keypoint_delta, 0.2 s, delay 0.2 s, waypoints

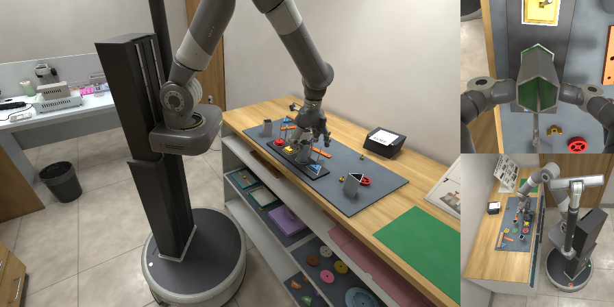R 289 513 768, 2 100 0, 87 -1 49, 36, tips 0 -31 158, 30 95 176, 0 29 160, -30 95 176. Base. Camera 605, -1 58 82, 100 2 0

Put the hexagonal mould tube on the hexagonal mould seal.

R501500500502499503494500497t500499501i500500500m500500500r500500500 B500500500
